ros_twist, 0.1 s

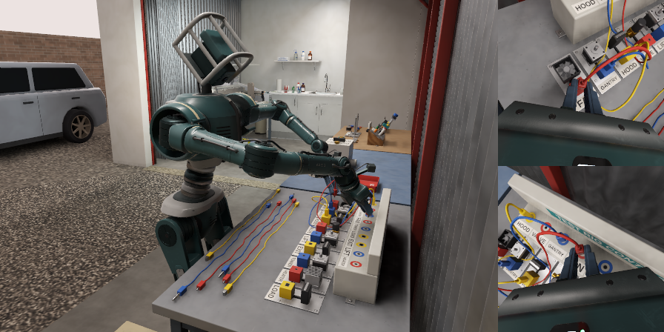R 606 58 132, 43 44 -79, 71 -70 0, 14. L 443 341 82, 45 -43 -78, -70 -72 -1, 14. Base. Camera 695 -1114 603, -39 88 -28, 91 41 1

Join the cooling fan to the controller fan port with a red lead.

right_twist: {linear: {x: 0.001, y: 0.001, z: -0.020}, angular: {x: 0.00, y: 0.00, z: 0.00}}
right_gripper: {position: 0.000}
left_twist: {linear: {x: 0.000, y: -0.005, z: -0.017}, angular: {x: 0.00, y: 0.00, z: 0.00}}
left_gripper: {position: 0.000}
cmd_vel: {linear: {x: 0.000, y: 0.000}, angular: {z: 0.00}}
